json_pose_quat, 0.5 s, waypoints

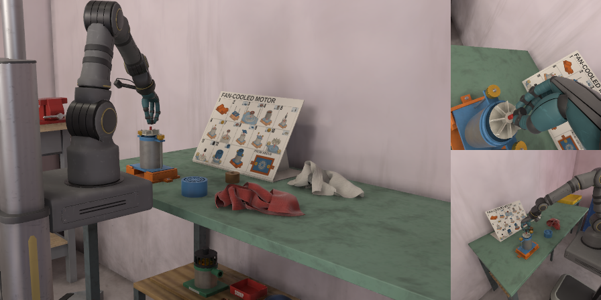R 433 277 196, -2 0 -100, 92 40 -2, 8, tips 13 29 104, 20 49 105, 5 50 105. Base. Camera -620 -1223 463, 67 72 -20, 73 -68 1
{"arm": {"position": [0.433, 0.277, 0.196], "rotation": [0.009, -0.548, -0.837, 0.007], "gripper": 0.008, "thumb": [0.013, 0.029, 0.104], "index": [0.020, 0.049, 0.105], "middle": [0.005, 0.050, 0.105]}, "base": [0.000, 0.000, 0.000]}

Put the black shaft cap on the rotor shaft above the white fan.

{"arm": {"position": [0.433, 0.277, 0.193], "rotation": [0.000, -0.546, -0.838, 0.004], "gripper": 0.000, "thumb": [0.014, 0.038, 0.101], "index": [0.019, 0.044, 0.103], "middle": [0.005, 0.045, 0.103]}}
